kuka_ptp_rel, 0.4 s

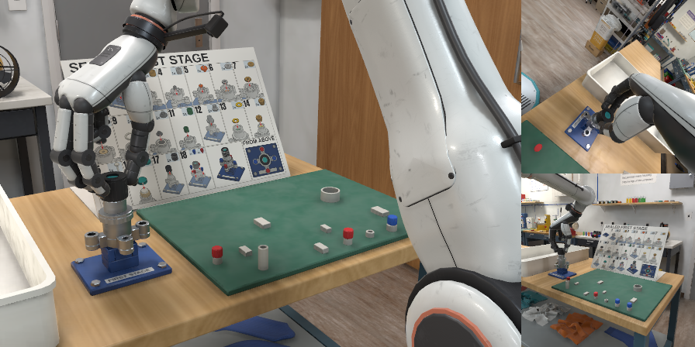R joints 8 27 78 3 104 -143, 622 50 146, 0 0 -100, -11 99 0, 30, tips 21 41 176, 34 92 178, 8 92 177, -14 58 85, -30 57 77. Torso joints 448. Base. Camera -97 340 406, 75 -57 -32, -61 -80 0

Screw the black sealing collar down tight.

PTP_REL {A1 1.11, A2 -10.02, A3 14.28, A4 13.56, A5 -23.75, A6 27.06}
GRIP(15.1)
SET_thumb({thumb_x -0.2, thumb_y -6.8, thumb_z 2.1})
SET_index({index_x 0.6, index_y 3.6, index_z 0.6})
SET_middle({middle_x 0.5, middle_y 3.1, middle_z 1.4})
SET_ring({ring_x -0.3, ring_y 1.5, ring_z -3.2})
SET_little({little_x -0.7, little_y 1.1, little_z -3.0})
